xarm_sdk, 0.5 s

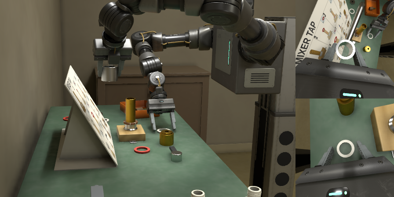R 382 60 838, -9 61 -79, 99 15 0, 72. L 597 315 1106, 10 -61 -79, -99 -16 0, 51. Base. Camera 591 1472 1281, -10 -97 -22, -100 10 1
right.set_servo_cartesian([381.6, 59.7, 837.9, 179.7, -37.9, 98.5])
right.set_gripper_position(559)
left.set_servo_cartesian([597.3, 314.7, 1105.7, -179.7, -37.9, -81.0])
left.set_gripper_position(392)
base.move(0.0, 0.0, 0.0)

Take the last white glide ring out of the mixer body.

right.set_servo_cartesian([416.5, 38.2, 896.2, 179.7, -38.0, 85.0])
left.set_servo_cartesian([597.1, 314.6, 1106.3, -179.9, -38.1, -80.9])
left.set_gripper_position(316)
